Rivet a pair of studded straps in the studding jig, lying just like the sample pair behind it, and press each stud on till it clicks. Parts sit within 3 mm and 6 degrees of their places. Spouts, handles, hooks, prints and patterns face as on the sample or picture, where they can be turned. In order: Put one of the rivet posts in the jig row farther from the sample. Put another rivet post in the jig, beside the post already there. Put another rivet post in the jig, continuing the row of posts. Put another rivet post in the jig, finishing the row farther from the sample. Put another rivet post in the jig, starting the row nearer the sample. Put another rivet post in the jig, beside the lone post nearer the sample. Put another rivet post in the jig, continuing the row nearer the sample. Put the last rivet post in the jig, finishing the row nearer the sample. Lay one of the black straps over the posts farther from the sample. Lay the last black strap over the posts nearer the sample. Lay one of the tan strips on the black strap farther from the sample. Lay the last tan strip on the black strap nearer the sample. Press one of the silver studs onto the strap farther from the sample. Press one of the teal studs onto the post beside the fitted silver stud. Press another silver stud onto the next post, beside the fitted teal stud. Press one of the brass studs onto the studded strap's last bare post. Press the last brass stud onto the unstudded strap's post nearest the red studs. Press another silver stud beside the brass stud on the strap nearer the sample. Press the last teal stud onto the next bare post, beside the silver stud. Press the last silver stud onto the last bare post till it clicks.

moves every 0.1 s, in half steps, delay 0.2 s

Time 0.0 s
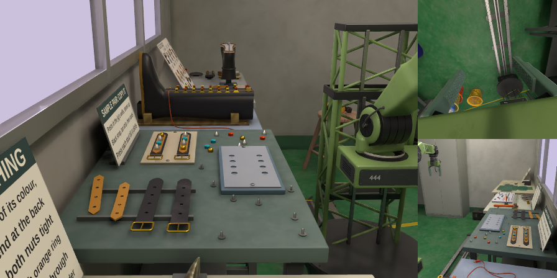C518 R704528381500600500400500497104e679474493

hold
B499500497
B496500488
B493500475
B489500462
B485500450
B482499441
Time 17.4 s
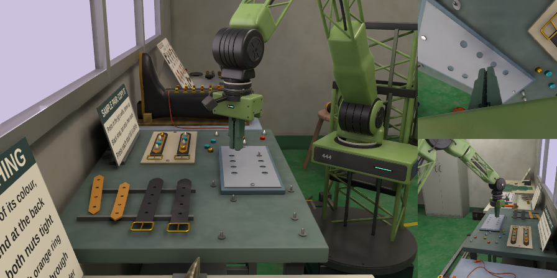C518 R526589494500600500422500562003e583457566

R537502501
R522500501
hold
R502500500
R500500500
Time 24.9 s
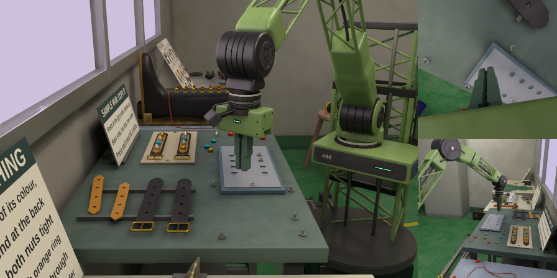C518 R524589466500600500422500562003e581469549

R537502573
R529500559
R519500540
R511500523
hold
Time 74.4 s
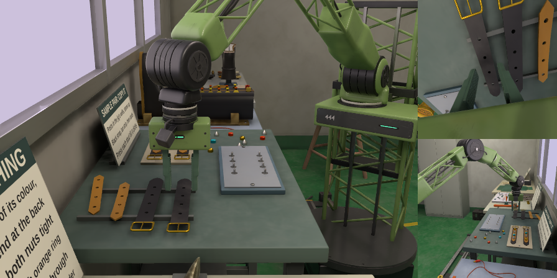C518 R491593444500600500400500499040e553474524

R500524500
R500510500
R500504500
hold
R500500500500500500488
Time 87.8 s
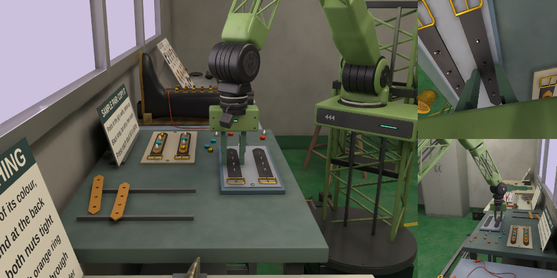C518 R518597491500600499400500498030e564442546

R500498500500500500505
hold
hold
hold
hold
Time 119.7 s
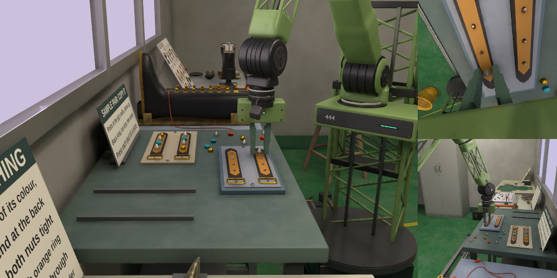C518 R535596506500600500400500499022e573433553

R483468512
R464478528
R444494544
R426502556
R416500564
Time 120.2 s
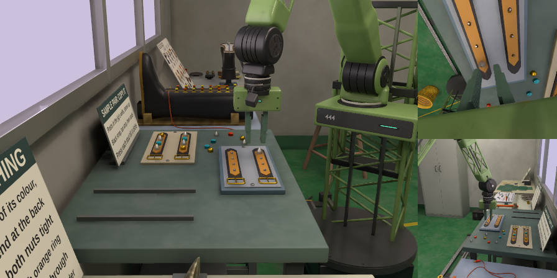C518 R528589512500600500400500499026e571429560

R414500565
R421504559
R436506550
R449506539
R465506526
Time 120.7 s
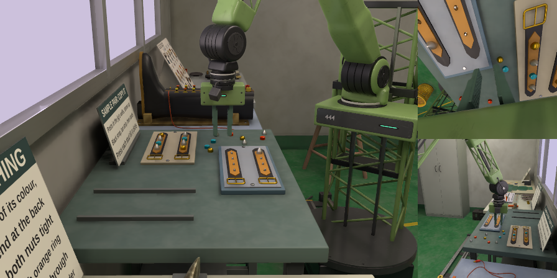C518 R507589527500600500400500499026e558431570

R480506514
R492504506
hold
hold
R500500500
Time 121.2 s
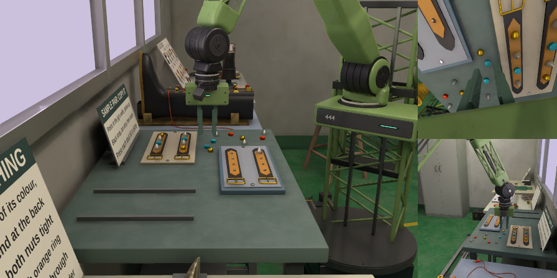C518 R502591531500600500400500499026e554433572

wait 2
R500510500
R500522500
R500538498
R500544498
R500536500
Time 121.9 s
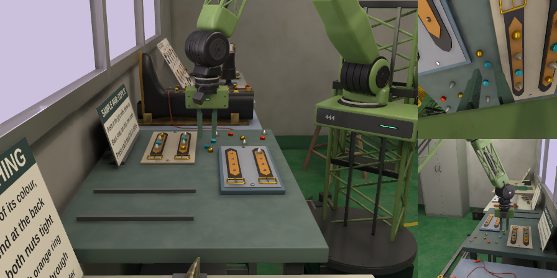C518 R502596531500600500400500499026e552435570

R500522502
R500512500
hold
hold
hold
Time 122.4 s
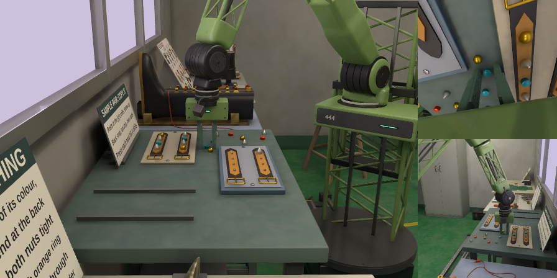C518 R502601531500600500400500499026e549438568

R500500500500500500474
R500500500
hold
hold
hold
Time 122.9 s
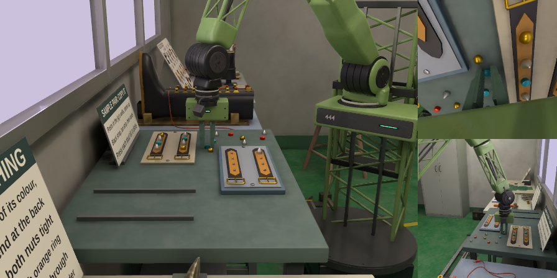C518 R502601531500600500400500499015e549438567

hold
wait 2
R500490500
R500476500
R503454497
R509440490
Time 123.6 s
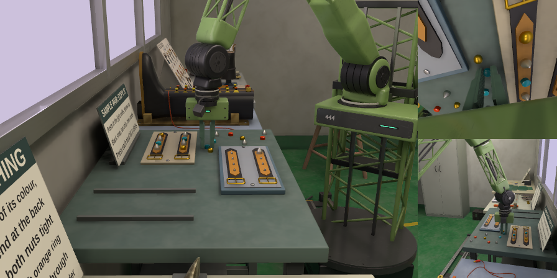C518 R502598531500600500400500499014e550437568

R525446473
R542462455
R557482436
R568492426
R571500421
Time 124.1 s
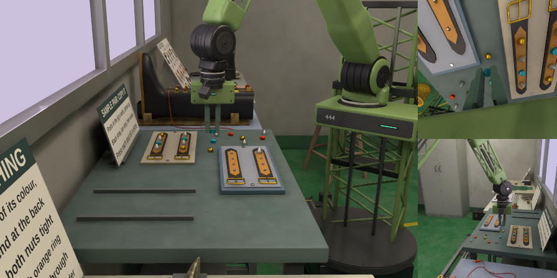C518 R508587524499600500400499499014e561430567

R571502423
R567502428
R562502433
R551502443
R540504454
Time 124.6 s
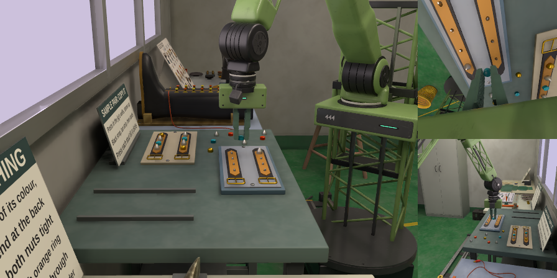C518 R527587504499600501400499499014e572431555

R526504469
R515504483
R506502493
hold
hold
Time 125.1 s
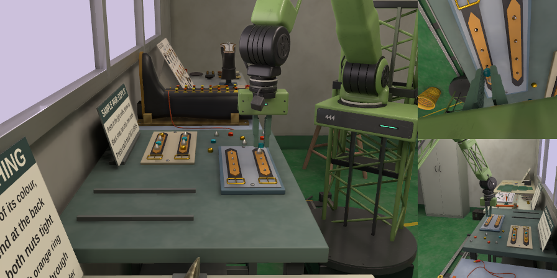C518 R535588495500600500400500499014e576432551

R500500500
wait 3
R501508504
R502518509
R500526506
R501528504
R501524502
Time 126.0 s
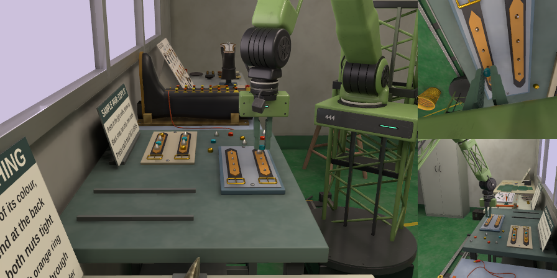C518 R535591496500600500400500499014e575434549

R501518502
R500514502
R500514500
R500514500
R500520500
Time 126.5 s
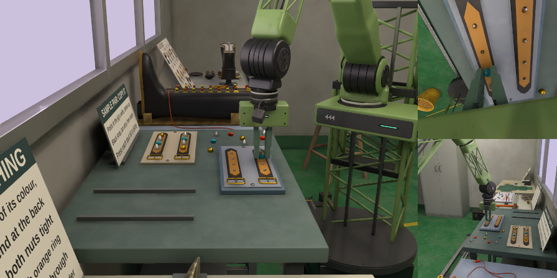C518 R535596496500600500400500499014e573436547

hold
hold
R500512500
R500508500
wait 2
R500502500
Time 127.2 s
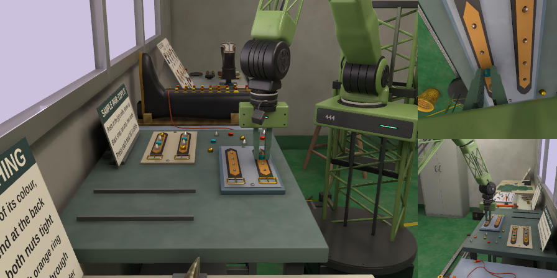C518 R535596496500600500400500499014e573436547

R500498500
R500494500
R500492500
R500494500
hold
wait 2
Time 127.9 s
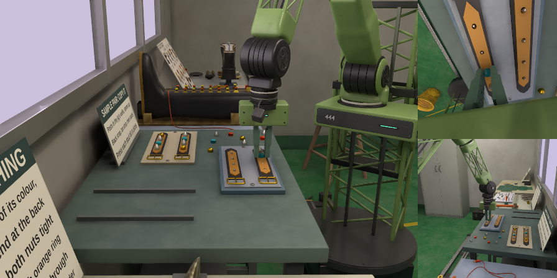C518 R535595496500600500400500499014e574435548

hold
R500502500
R500506500500500500510
R500506500500500500507
hold
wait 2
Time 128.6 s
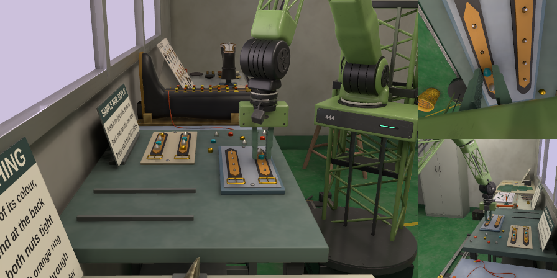C518 R535596496500600500400500499021e573436547

hold
R500488500
R500476502500500500505
R500466510
R497468522
R492480549
R486494575
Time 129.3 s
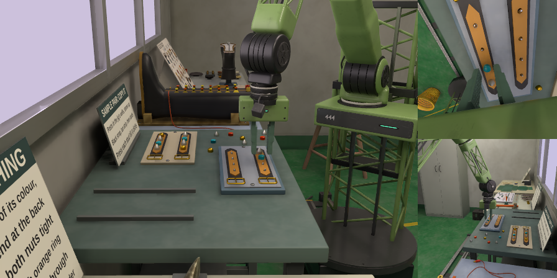C518 R535590498500600500400500499026e575432552

R482500597
R484500607
R484500607
R484502599
R486506583
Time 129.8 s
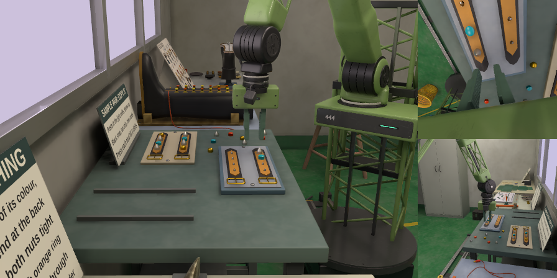C518 R531589523500600500400500499026e571426566

R487506567
R493506546
R496506526
R499504512
R499502504
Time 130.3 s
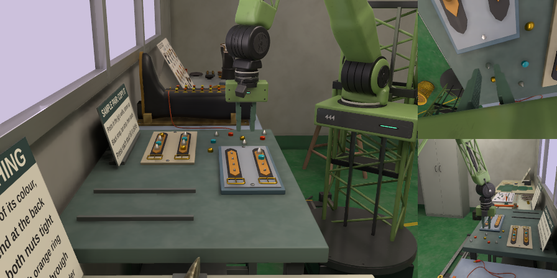C518 R528590539500600500400500499026e567424574

hold
hold
hold
R500510500
R500522498
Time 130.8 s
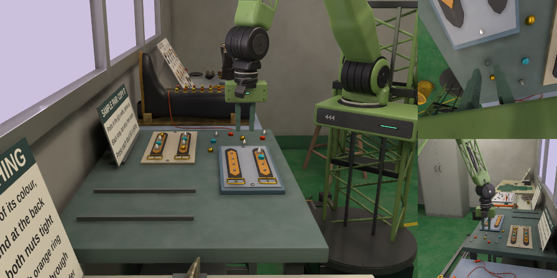C518 R528591540500600500400500499026e567424574

R499538498
R500544500
R500538500
R500522500
R500510500
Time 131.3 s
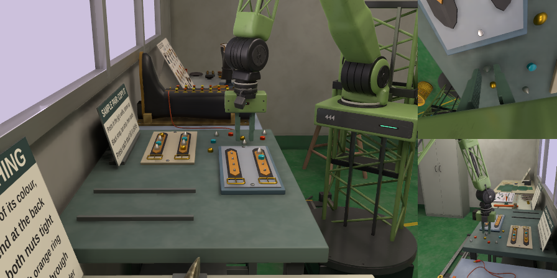C518 R528600539500600500400500499026e561429569

R500506500
hold
R500500500500500500474
hold
hold
